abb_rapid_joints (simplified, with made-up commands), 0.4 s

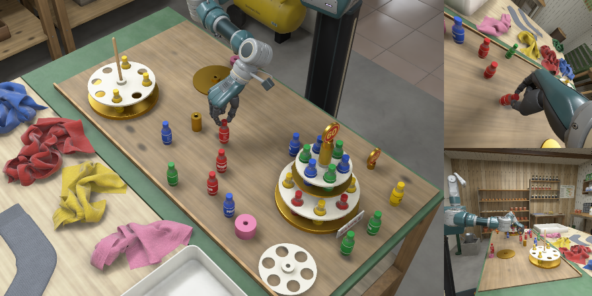R joints 80 14 -82 85 -138 96 -89, 622 33 104, 0 0 -100, 91 -41 0, 5, tips 15 32 124, 16 61 125, 7 44 71, -10 40 63, -21 40 56. Torso joints 618. Base. Camera 1490 714 1193, -53 -42 -74, -62 78 0
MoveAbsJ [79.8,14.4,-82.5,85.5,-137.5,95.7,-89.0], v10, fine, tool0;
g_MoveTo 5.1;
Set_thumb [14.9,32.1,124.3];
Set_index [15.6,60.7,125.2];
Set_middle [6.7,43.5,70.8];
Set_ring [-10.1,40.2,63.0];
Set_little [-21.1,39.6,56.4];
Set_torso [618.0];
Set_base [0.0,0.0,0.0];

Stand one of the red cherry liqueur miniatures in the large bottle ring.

MoveAbsJ [84.0,23.2,-77.7,89.9,-133.1,97.5,-96.1], v300, fine, tool0;
g_MoveTo 0.0;
Set_thumb [15.2,37.9,123.1];
Set_index [16.6,54.6,123.1];
Set_middle [6.7,43.6,66.2];
Set_ring [-10.1,40.2,59.5];
Set_little [-21.3,40.2,53.4];
Set_torso [617.2];
